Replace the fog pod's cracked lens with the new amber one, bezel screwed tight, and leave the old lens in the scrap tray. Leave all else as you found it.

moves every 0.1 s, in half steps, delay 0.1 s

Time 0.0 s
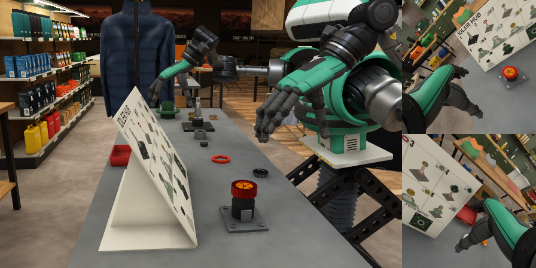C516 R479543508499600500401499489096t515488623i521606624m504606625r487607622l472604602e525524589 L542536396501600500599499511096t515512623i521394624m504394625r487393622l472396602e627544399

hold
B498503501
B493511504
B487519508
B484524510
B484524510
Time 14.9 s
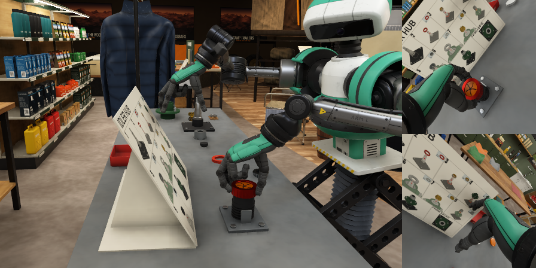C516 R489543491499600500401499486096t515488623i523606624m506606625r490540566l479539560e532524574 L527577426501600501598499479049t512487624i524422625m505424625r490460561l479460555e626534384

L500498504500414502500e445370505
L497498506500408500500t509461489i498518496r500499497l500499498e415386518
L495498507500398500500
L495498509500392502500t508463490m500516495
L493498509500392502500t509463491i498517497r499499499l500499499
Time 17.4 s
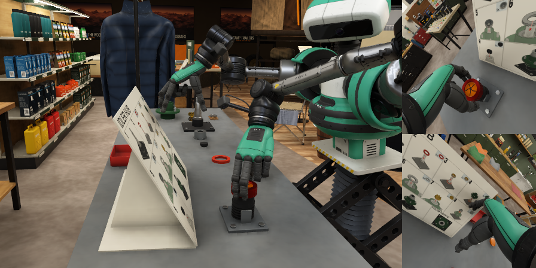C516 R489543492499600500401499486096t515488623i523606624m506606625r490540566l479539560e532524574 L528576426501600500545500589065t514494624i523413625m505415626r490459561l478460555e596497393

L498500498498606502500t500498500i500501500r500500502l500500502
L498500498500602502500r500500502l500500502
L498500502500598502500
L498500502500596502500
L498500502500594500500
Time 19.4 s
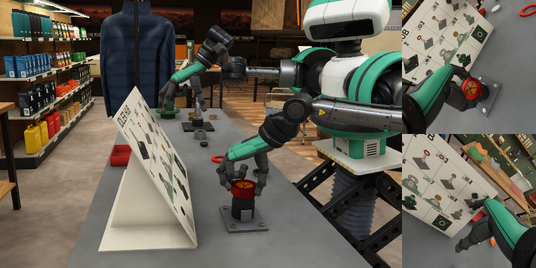C516 R489543492499600500401499486096t515488623i523606624m506606625r490540566l479539560e532524574 L527576426501600500596499472049t514485624i525421625m507422625r490460562l479461556e626531384

L500498500500406500500t506462489m499518495r500500497l500500498
L500498500500406500500e437378504
L500498502500404502500t507461489i497520496m499517495r500499497l500499498
L500498504498402502500
L500498502498396500500t506462489i497519496m500516495l500499498
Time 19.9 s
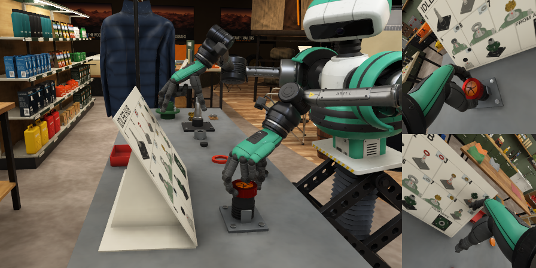C516 R489543492499600500401499486096t515488623i523606624m506606625r490540566l479539560e532524574 L528576426501600501587499550049t514486625i525422625m506423625r491460559l479460553e614510385

L500498504500392500500r499499499
L500498504500390500500
L500498504498390500500t506463490r499499499l500499499
L500498504498390500500e422498549
L498498504500394498500
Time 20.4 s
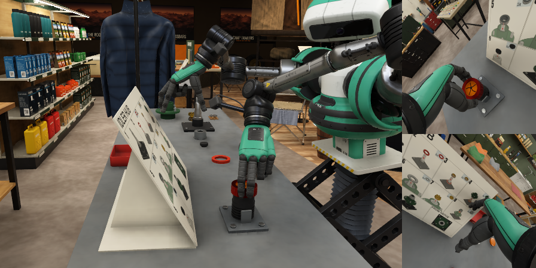C516 R489543492499600500401499486096t515488623i523606624m506606625r490540566l479539560e532524574 L528576426500600501505499600049t514486624i524421625m506423625r490458557l478459551e587492400

L498498504500432498500
L498498502500474500500t506464490m500515496r500499500
hold
hold
L498500502498504498500t504470494i499515498m500512497
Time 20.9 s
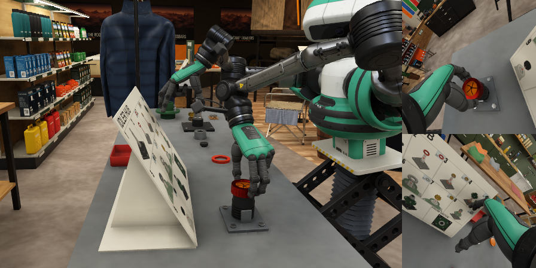C516 R489543492499600500401499486096t515488623i523606624m506606625r490540566l479539560e532524574 L528576427500600501455499589049t515486624i524421625m506423625r490457556l478458551e579494405

L500500502498506498500t501489499i499506499m500505499
L500498502500508500500t499501500i499500500m500499500
L498500500500514500500t499501500i500499500
L498500500500550500500t499502500i500499500m500499500
L498498498500588500500t500502500i500498500m500498500
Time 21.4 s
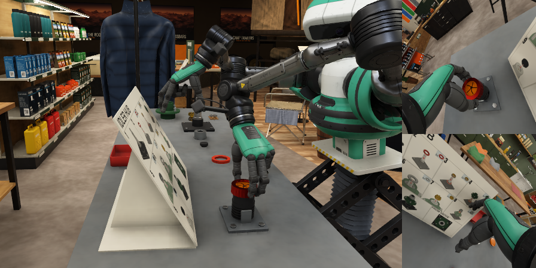C516 R489543492499600500401499486096t515488623i523606624m506606625r490540566l479539560e532524574 L528576427500600500461500592053t515488625i523419625m506421625r490457556l478458551e579493405

L500498498498604500500t500505500i500496500m500496500r500501501l500500501
L500500498498608502500t500505500i500495500m501493500r500502503l500501504
L500500498500608502500t500502500i500497500m501496500r500503504l500501503e598540437
L500498498498608500500i500501500r500501506l501502505
L498498498498606500500t500498500i500501500l501500503
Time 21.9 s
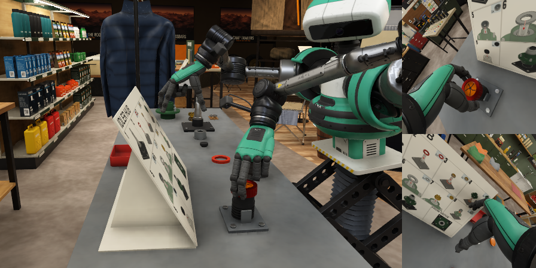C516 R489543492499600500401499486096t515488623i523606624m506606625r490540566l479539560e532524574 L528576426500600501551499586064t515493625i523414626m506414625r490459559l478459554e598496393

L498500498500604500500r500501503l500500503
L498502498500598500500r500500502l500500502
L498502500500592502500r500500502
L498502502500592502500
L498500502500594500500r500500502l501500501
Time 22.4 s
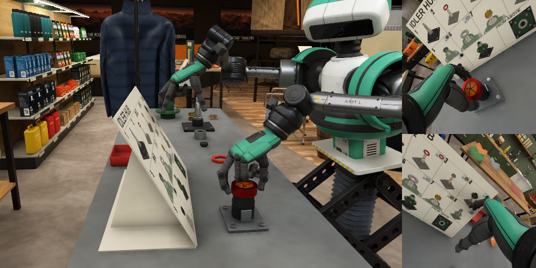C516 R489543492499600500401499486096t515488623i523606624m506606625r490540566l479539560e532524574 L527576427501600500600499500062t515492625i523415626m507415625r490460565l478460558e626530383

L498500502500594500500r500500501
L500500502500592500500l500501501
L500498500500590500500e458406499
L500498498500590500500
L498498502500592500500
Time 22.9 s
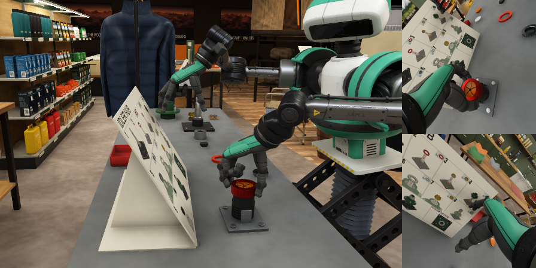C516 R489543492499600500401499486096t515488623i523606624m506606625r490540566l479539560e532524574 L527576427500600499570499429062t515492625i523415626m507415625r490460566l478461560e621520383

L497498506500572500500t500495500i500505500m500506500l501500500
Lt500490500i500511500m500511500
L502500500500484498500t500489500i500511500m500512500
L502500496500438498500t500497500i500499500m500499500
L502500496500414500500t502484498i499505499m499504498r500499498l500500498
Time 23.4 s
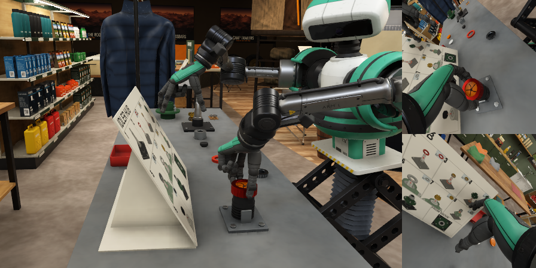C516 R489544492499600500401499486096t515488623i523606624m506606625r490540566l479539560e532524574 L526576427500600499535499406052t514489625i524421626m507423626r490460566l479461560e611509385

L504500498502410500500t504470494i498513498m499512496r500500497l500500497
L502500500502412500500t504466491i498518497m499517495r500500497l501500497e549620496
L500500500500410500500i499519497r500500497l501499497
L500498500500404502500t506463489i499522495m500520494r500500497
L500498500498404502500r500500497l500500498
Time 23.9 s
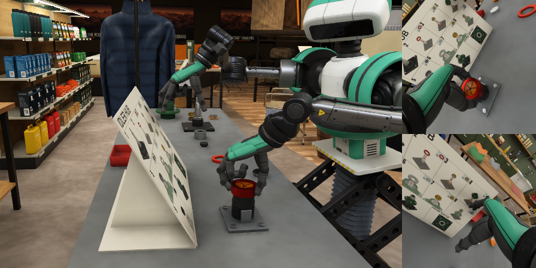C516 R489543492499600500401499486096t515488623i523606624m506606625r490540566l479539560e532524574 L527576426501600501592499462049t514485624i523420626m506422625r490460562l479461556e626532384

L500498500500410500500r500500497l500500498
L502498498500414500500e449372502
L502498500498406500500i497520496r500499497l500499498e422374515
L502498504498398500500
L502498504500392502500m499517495l500499498
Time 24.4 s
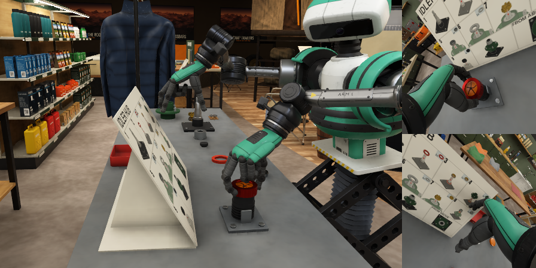C516 R489543492499600500401499486096t515488623i523606624m506606625r490540566l479539560e532524574 L528576426501600501589499546049t516486624i524421625m507423625r490460558l479460553e615511385

L502498504500390502500
L502498504500390500500t504463490r500499499l500499499
L502498504500390500500
L502498504500390498500
L500498504502394498500t503469493i499518497m500515496r499499500e439506539
